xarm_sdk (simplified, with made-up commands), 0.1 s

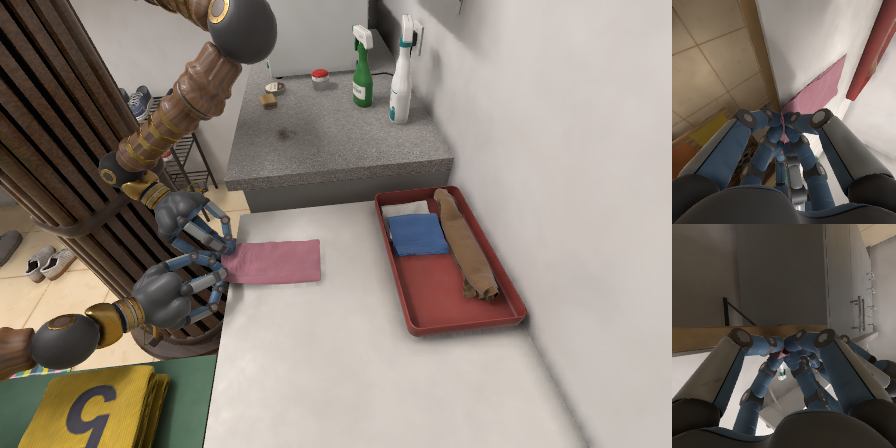R 423 -170 832, 26 85 -45, -52 52 68, 5, tips 0 -14 174, 14 0 174, -2 11 173, -12 2 173. L 398 -105 835, 75 -5 -66, 41 82 41, 3, tips 0 12 178, 14 -3 178, 2 -11 177, -10 2 177. Base. Camera 834 -444 1419, -26 62 -74, 94 33 -5
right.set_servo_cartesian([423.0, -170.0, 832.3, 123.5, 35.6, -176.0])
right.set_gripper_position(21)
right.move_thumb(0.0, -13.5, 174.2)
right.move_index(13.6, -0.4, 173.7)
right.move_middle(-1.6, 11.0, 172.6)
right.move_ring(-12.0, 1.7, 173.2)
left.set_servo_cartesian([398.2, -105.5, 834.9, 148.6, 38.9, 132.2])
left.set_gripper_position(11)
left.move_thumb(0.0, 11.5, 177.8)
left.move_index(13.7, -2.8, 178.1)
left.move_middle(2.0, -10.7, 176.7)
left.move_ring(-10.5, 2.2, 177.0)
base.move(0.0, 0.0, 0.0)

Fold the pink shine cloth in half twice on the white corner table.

right.set_servo_cartesian([424.3, -173.0, 833.0, 123.6, 35.6, -176.0])
right.set_gripper_position(0)
right.move_thumb(0.0, -2.5, 168.2)
right.move_index(-3.7, 0.0, 162.6)
right.move_middle(-0.3, -4.5, 162.4)
right.move_ring(4.7, 0.3, 162.5)
left.set_servo_cartesian([398.0, -104.7, 834.6, 148.7, 38.8, 132.2])
left.set_gripper_position(0)
left.move_thumb(0.0, -6.2, 166.1)
left.move_index(-14.0, 0.1, 159.4)
left.move_middle(-0.3, 13.7, 160.0)
left.move_ring(15.0, -0.4, 159.6)
base.move(0.1, 0.1, 0.0)
